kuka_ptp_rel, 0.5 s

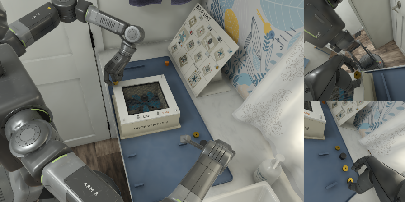R joints 100 81 -113 97 91 -39 -2, 470 -440 63, 0 0 -100, 96 30 0, 38, tips 15 20 124, 24 73 126, 7 73 125, -10 40 66, -21 39 59. L joints 101 19 -107 82 134 -96 -121, 386 70 120, 0 -1 -100, 100 2 0, 30, tips 16 -24 125, 24 -69 125, 7 -69 125, -10 -41 60, -22 -40 54. Torso joints 346. Base. Camera 38 -630 822, 42 53 -74, 80 -61 2

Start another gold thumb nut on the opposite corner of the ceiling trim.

R: PTP_REL {A1 -1.78, A2 -0.31, A3 -0.29, A4 -3.37, A5 3.69, A6 1.54, A7 -5.06}
R: GRIP(37.5)
L: PTP_REL {A1 5.58, A2 17.26, A3 -6.26, A4 19.17, A5 0.07, A6 38.69, A7 48.40}
L: GRIP(30.5)
L: SET_thumb({thumb_x -1.1, thumb_y -0.5, thumb_z 0.0})
L: SET_ring({ring_x 0.1, ring_y 0.3, ring_z 4.0})
L: SET_little({little_x 0.3, little_y 0.7, little_z 3.8})
SET_torso({t1 1.6})
